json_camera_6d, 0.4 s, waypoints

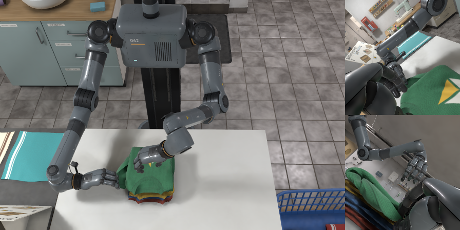R -222 266 1326, 80 37 47, 60 -48 -64, 0, tips 15 32 124, 24 45 115, 6 43 111, -13 56 121. L -85 184 1247, -5 61 79, 100 5 2, 40, tips 17 -19 123, 26 -75 125, 6 -75 125, -15 -75 121. Base. Camera 1284, -3 -60 -80
{"right": {"position": [-0.222, 0.266, 1.326], "rotation": [0.006, -0.795, 0.607, 0.597, -0.484, -0.639], "gripper": 0.000, "thumb": [0.015, 0.032, 0.124], "index": [0.024, 0.045, 0.115], "middle": [0.006, 0.043, 0.111], "ring": [-0.013, 0.056, 0.121]}, "left": {"position": [-0.085, 0.184, 1.247], "rotation": [0.028, -0.794, 0.607, 0.999, 0.050, 0.020], "gripper": 0.040, "thumb": [0.017, -0.019, 0.123], "index": [0.026, -0.075, 0.125], "middle": [0.006, -0.075, 0.125], "ring": [-0.015, -0.075, 0.121]}, "base": [0.000, 0.000, 0.000]}

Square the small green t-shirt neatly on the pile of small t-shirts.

{"right": {"position": [-0.222, 0.266, 1.326], "rotation": [0.006, -0.795, 0.607, 0.597, -0.484, -0.640], "gripper": 0.000, "thumb": [0.017, 0.043, 0.122], "index": [0.024, 0.039, 0.112], "middle": [0.006, 0.041, 0.110], "ring": [-0.013, 0.056, 0.121]}, "left": {"position": [-0.139, 0.203, 1.256], "rotation": [0.024, -0.797, 0.604, 0.961, -0.148, -0.233], "gripper": 0.040, "thumb": [0.017, -0.018, 0.123], "index": [0.026, -0.075, 0.125], "middle": [0.006, -0.075, 0.125], "ring": [-0.015, -0.075, 0.121]}, "base": [0.000, 0.000, 0.000]}
